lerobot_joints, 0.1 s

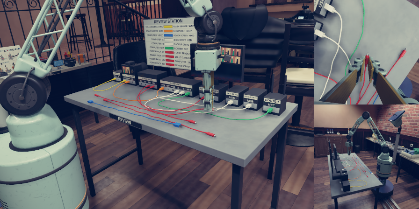R joints 32 31 115 0 33 40, 607 -356 71, 1 -1 -100, -94 -33 0, 10. Torso joints 17. Base. Camera -251 -874 466, 67 65 -36, 67 -74 -8
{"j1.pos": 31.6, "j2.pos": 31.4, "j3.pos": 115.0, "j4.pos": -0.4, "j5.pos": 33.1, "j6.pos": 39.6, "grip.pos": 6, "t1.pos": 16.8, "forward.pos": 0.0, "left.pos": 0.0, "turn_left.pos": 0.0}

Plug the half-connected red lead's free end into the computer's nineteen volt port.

{"j1.pos": 27.3, "j2.pos": 30.7, "j3.pos": 115.8, "j4.pos": -0.5, "j5.pos": 33.5, "j6.pos": 28.2, "grip.pos": 0, "t1.pos": 16.7, "forward.pos": -0.1, "left.pos": 0.0, "turn_left.pos": 0.0}
